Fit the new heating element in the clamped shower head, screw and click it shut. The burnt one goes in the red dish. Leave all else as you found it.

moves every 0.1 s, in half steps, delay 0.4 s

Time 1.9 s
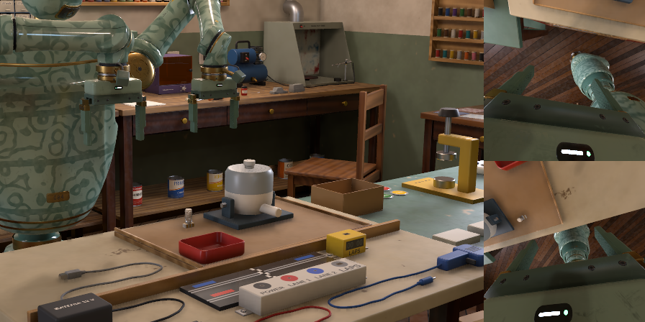C512 R433580668500600501418500443110e363526649 L482589760499600500418499443110e467503824

hold
B501503500
B502510502
R502500502 L502500502 B503520503
B505530505
B507538506
B508545507
B509551508
B510555509
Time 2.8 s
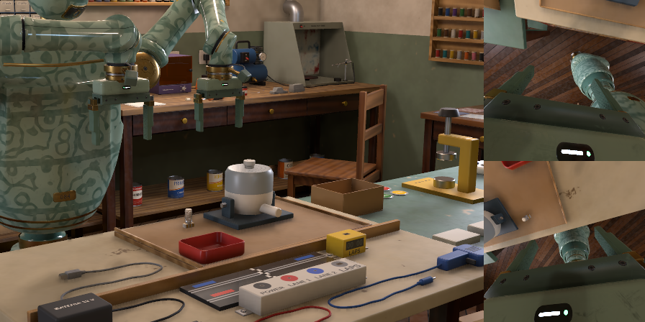C512 R438580670500600501418500442110e367526651 L488589763500600500418500443110e471503826

B510556509
B510556509
B510555508
B509552508
B508546507
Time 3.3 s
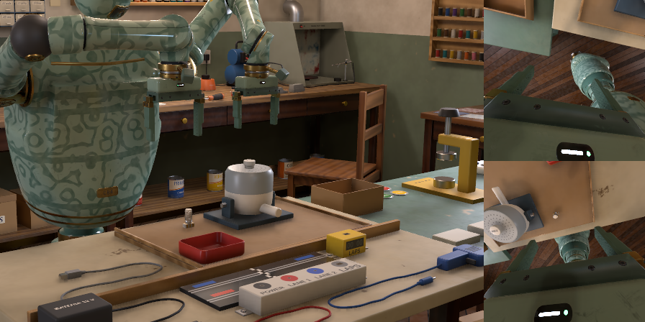C512 R467580684500600501420500440110e394526662 L513589779499600500420499440110e492503840

B507539506
B505530505
B504521504
B502512502
hold
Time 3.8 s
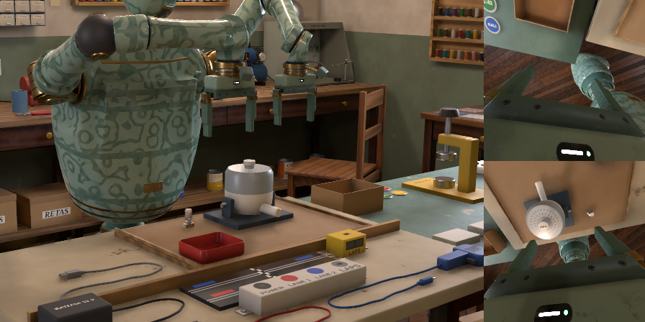C512 R495580700499600500422500437110e424526676 L538589795499600500422499438110e517503856

hold
L496498499
hold
hold
hold
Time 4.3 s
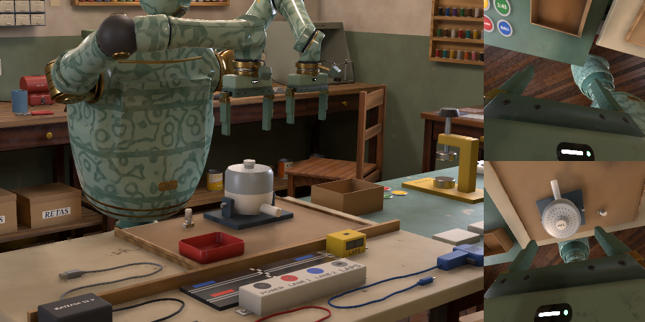C512 R502580704499600501423500437110e434526681 L545589800499600500422499437110e525503862

hold
hold
Le516528518
Le532556532
Le537568534
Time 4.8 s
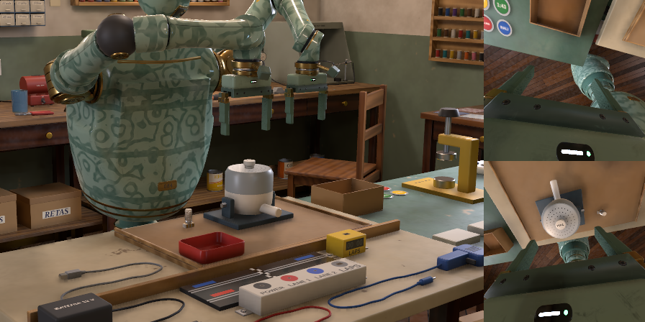C512 R502580704500600501423500437110e434526681 L545589800499600500422499437110e525503862

Le536570528
Le533570522
Le533570518
Le532568512
Le529566508
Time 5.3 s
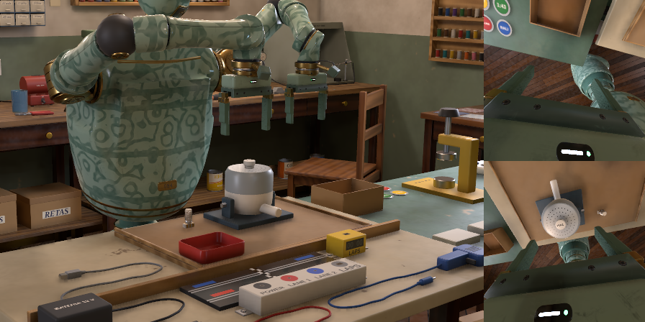C512 R502580704500600501423500437110e434526681 L545589800499600500422499437110e530513868

Le525560505
Le522556501
L498500502e520550496
Le516542496
Le513536494
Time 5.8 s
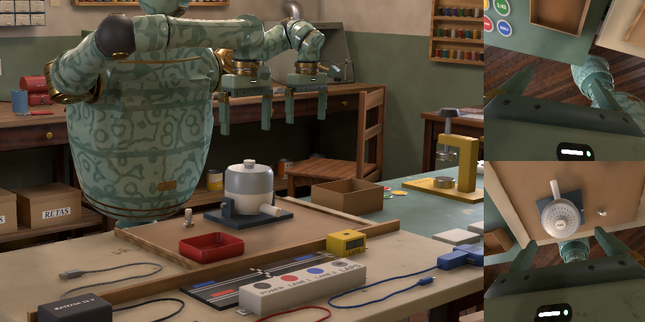C512 R502580704500600501423500437110e434526681 L545589800499600500422499437110e539532872

Le512534497
Le511530493
L500500500e509526495
Le508522497
Le507520495
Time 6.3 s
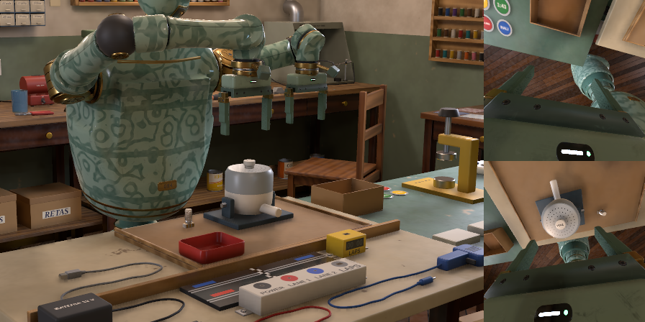C512 R502580704500600501423500437110e434526681 L545589800500600500422500437110e543545872

L498500500e507518495
Le505514495
Le506514497
Le506516497
R496500499500506500475 L498498496498498502460
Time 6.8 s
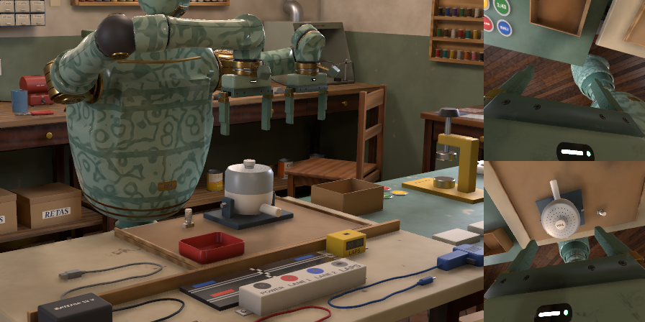C512 R502580704500600501423500437110e434526681 L545589800500600500422500437110e546552870

R483502490500532500500 L489498477
R467504480500564500500 L476496453500500500500
R454506472500584500500 L465494428e558478420
R450508468500594500500e472502485 L458492410e562464397
R448508468500598498500e450514470 L455492403
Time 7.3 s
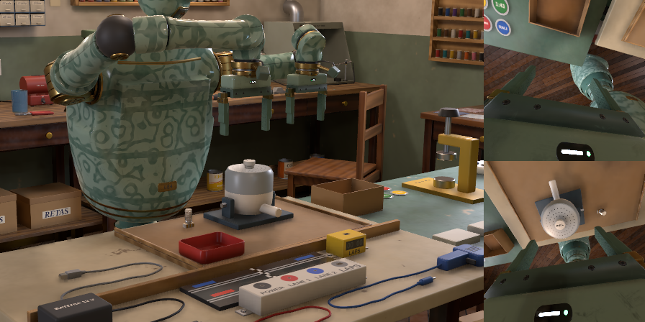C512 R502580704500600501422500438110e434526680 L545589800499600500422499437105e547555869

R448508468500600498500e443524467 L453492403
R448508468500600500500 L451492401
R448508468500600500500 L453492401
R450506470500598500500 L455492403
R450506470500598500500 L453492403
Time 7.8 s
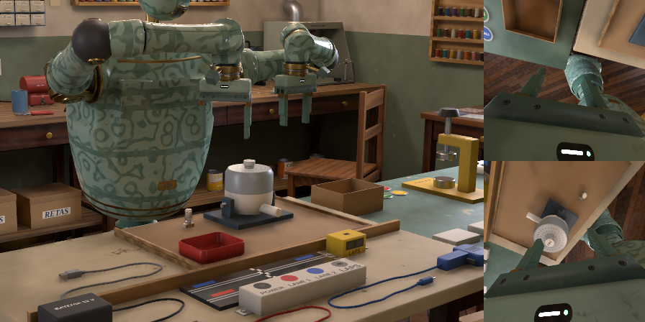C512 R491582697500600500400500510085e422528673 L536588780500600500422500437070e560548846

R450508470500598500500 L453492401
R448508470500596500500 L453492403
R448508468500598500500 L455492401e470492389
R450506470500598500500 L455492403e465496398
R450506470500598500500 L455492403e457496403
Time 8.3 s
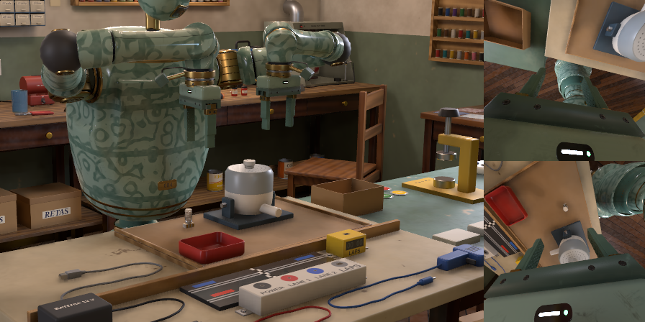C512 R475585687501600500458500591085e407533667 L522586751500600501422500437070e565540812

R450506470500598500500 L455492403498500498500e452496409
R448508470500598500500 L456492405
R450508470500596500500 L458492410
R459508475500582500500 L467494430
R467504482500564500500 L480496452
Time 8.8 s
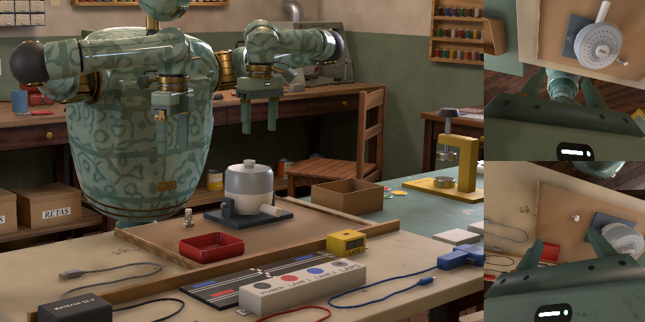C512 R461587678500600500548500588085e392539665 L509584724500600501422500437070e556536783

R483500492500536500500 L491498477
R494500499
hold
hold
L500498500
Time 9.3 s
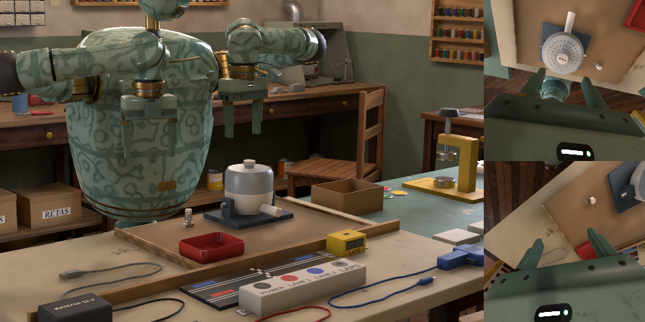C512 R450589672501600500595500532085e379544665 L500583705500600501422501437070e542535765

hold
L506510499
L516528498
L520550497
L518568498e516556502
L512568498
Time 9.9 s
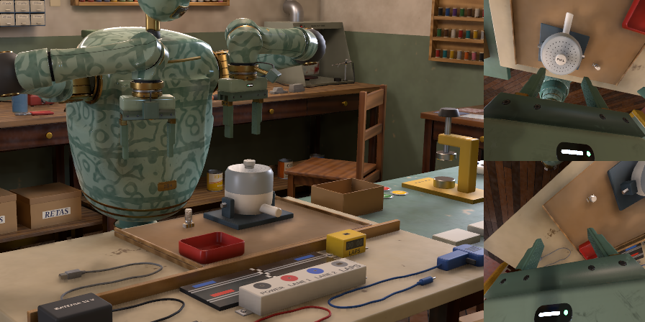C512 R450589672500600500595500530085e379545665 L500583705500600500422500437070e542535764

L504552499498500500500
L500530500498500500460
L498512502500500500460
L500500502500500500460
L500498500500500500466
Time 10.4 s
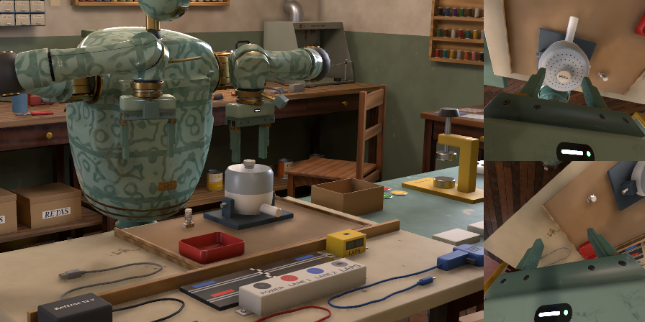C512 R450589672500600500595500530085e379545665 L504598704500600500422500437070e545546764

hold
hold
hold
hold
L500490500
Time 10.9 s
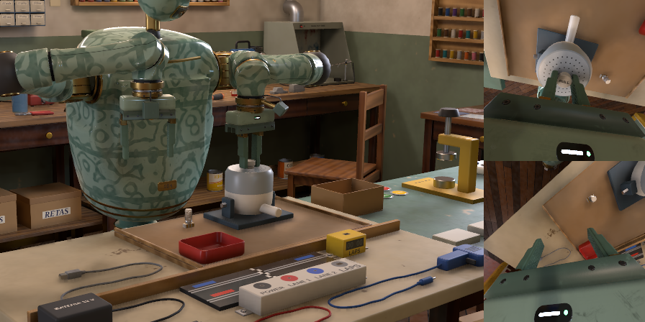C512 R450589672500600500595500530085e379544665 L504601704500600500422500437026e546549764

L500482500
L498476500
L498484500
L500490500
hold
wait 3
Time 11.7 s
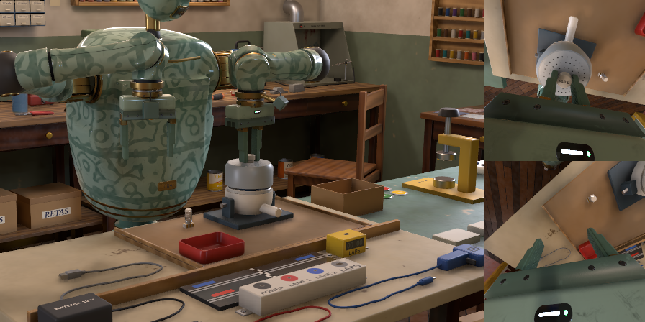C512 R450589672500600500595500530085e379544665 L504597704500600500422500437026e545546764

L498476502
R502500502500504500500 L504450501
R518502514500516500500 L528440496
R539504525500532500500 L558446493
R563508538500550500500 L585466487
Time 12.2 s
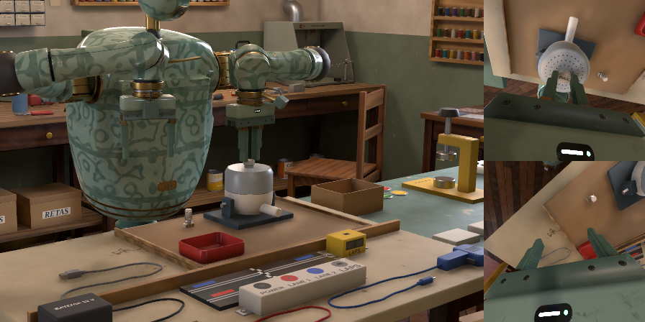C512 R450589672500600500595500530085e379544665 L504597704500600500422500437024e545546764

R577512549500562500500 L599488485e518516518
R581514552500568500500 L603498485
R583512554500572498500 L603500483
R583512552500570498500 L601500483
R583514554502570498500 L603500483
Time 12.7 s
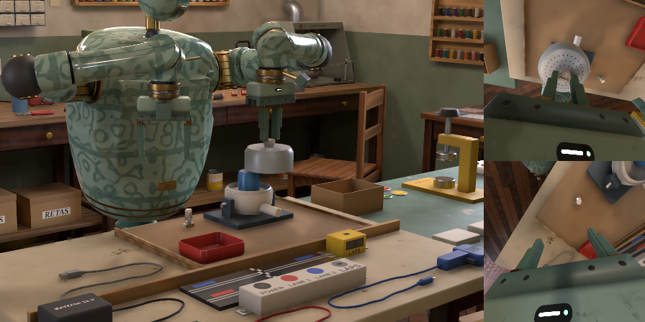C512 R458590676500600500600500507085e388546664 L516585702500600500422500437024e546539768

R583514554500570498500 L601500483
R583512554500572498500 L594498482
R581512552500570498500 L573500487
R572512547500564498500 L547500492
R557508537500550498500 L524498497
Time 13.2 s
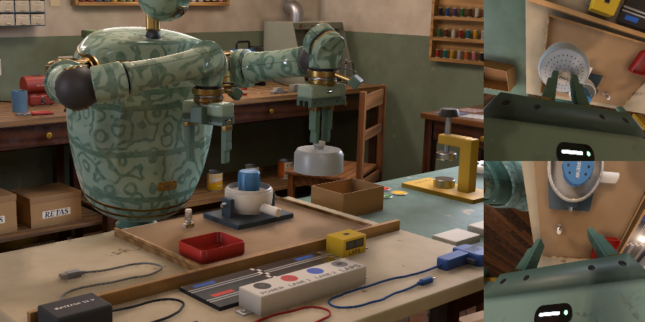C512 R483595692500600500579500439085e414551666 L547585697499600500422499437024e548544768

R537504524500532498500
R518502512500516498500
hold
L498500500
hold
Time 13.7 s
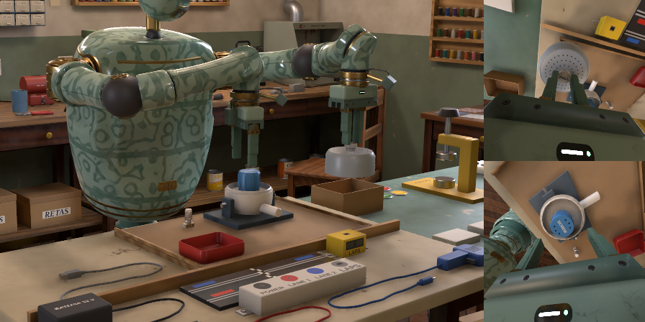C512 R503598704499600500535500406085e437556675 L561585694500600500422500437024e544544763

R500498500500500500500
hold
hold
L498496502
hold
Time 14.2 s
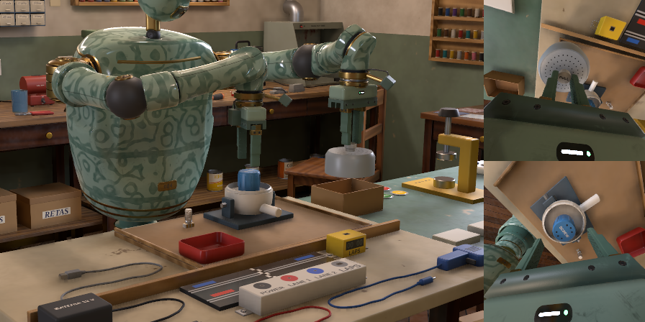C512 R504598705500600500530500405085e439557677 L561585694500600500422500437024e544545763

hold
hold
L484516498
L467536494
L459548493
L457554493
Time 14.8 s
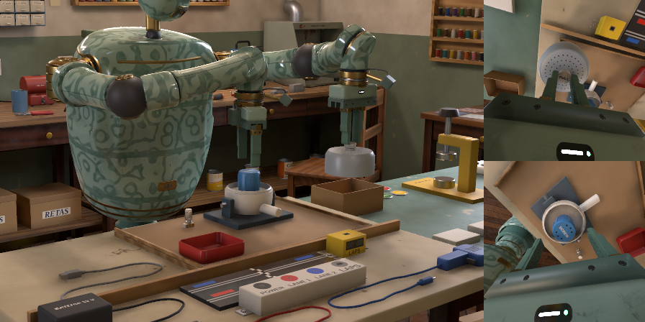C512 R504598705500600500530500405085e439557677 L561585694500600500422500437024e544544763

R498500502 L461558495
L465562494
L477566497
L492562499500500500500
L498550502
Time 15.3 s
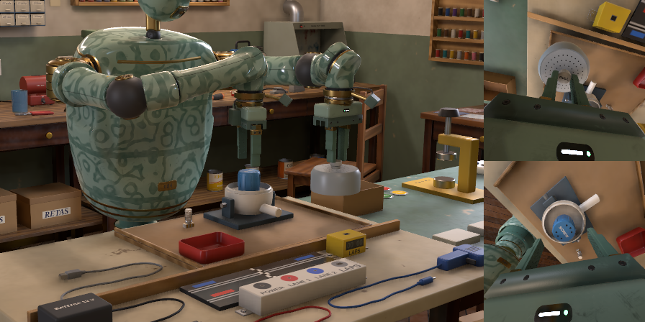C512 R504598705500600500530500405085e439557677 L553595693500600500422500437024e546550764

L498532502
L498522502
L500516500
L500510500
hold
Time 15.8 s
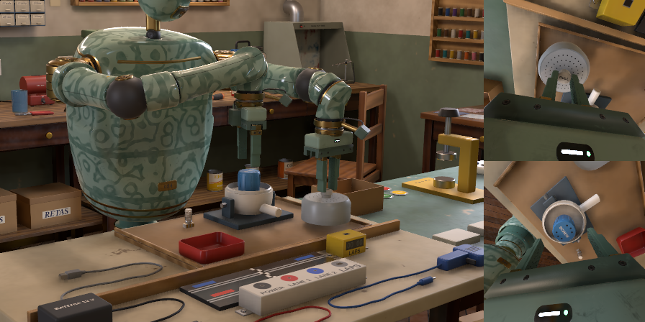C512 R504598705500600500530500405085e439557677 L548612692500600500422500437024e546560764

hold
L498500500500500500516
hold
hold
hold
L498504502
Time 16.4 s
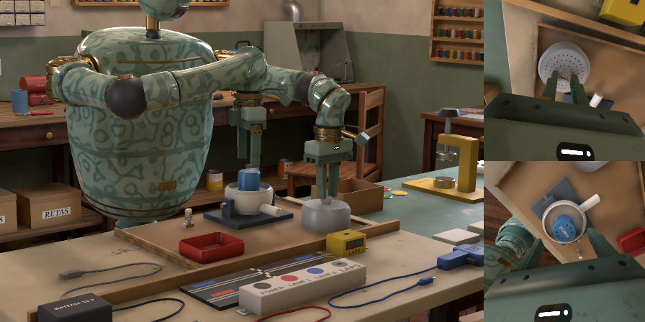C512 R504598705500600500530500405085e439557677 L548615692500600500422500437024e546562765

L498514502
L498518502
L498512502
L498506502500500500460
hold
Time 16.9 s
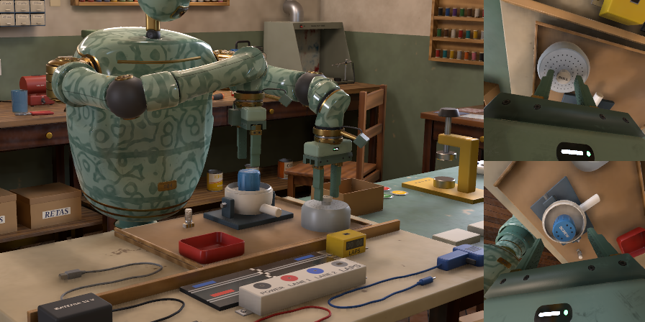C512 R504598705500600500530500405085e439557677 L548617692500600500422500437040e546562765

L498498500
hold
hold
hold
hold
hold
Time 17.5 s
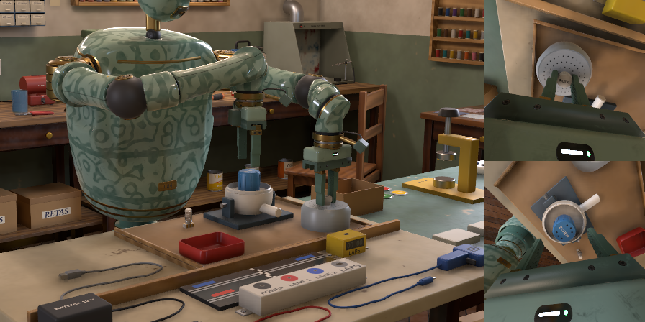C512 R504598705500600500530500405085e439557677 L548619692500600500422500437025e546564765

L500478500
L500454502
L504432501
L508416503
L523412505
L537416507
L543422507
L541432507
